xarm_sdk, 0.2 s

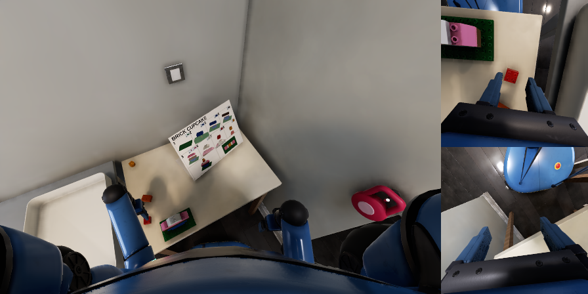R 215 -225 169, 0 0 -100, 0 100 0, 94. L 298 352 89, -16 -6 -98, -30 95 -1, 46. Base. Camera 102 -5 904, 58 -3 -82, -6 -100 0
right.set_servo_cartesian([215.3, -224.6, 168.9, 180.0, 0.0, 180.0])
right.set_gripper_position(850)
left.set_servo_cartesian([298.2, 352.0, 89.1, -179.6, -10.1, -162.3])
left.set_gripper_position(412)
base.move(0.0, 0.0, 0.0)

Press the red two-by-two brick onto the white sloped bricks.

right.set_servo_cartesian([215.7, -224.4, 168.7, 180.0, 0.0, 180.0])
left.set_servo_cartesian([330.4, 369.1, 76.8, -180.1, -12.7, -141.2])
base.move(0.1, 0.0, 0.0)
